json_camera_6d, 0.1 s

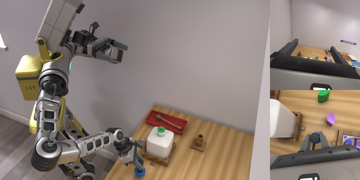R 26 330 1105, 53 70 48, -9 61 -79, 29. L -73 -157 1052, 86 36 -36, -50 50 -70, 110. Base. Camera 1020, 0 -79 -61
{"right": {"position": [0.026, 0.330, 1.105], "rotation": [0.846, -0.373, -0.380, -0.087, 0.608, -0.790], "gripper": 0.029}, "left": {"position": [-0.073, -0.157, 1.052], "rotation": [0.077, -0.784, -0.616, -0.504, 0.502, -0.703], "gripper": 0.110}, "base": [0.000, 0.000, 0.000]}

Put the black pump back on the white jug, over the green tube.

{"right": {"position": [0.026, 0.293, 1.077], "rotation": [0.845, -0.375, -0.380, -0.085, 0.608, -0.790], "gripper": 0.023}, "left": {"position": [-0.074, -0.158, 1.052], "rotation": [0.077, -0.784, -0.616, -0.504, 0.502, -0.703], "gripper": 0.110}, "base": [0.000, 0.000, 0.000]}
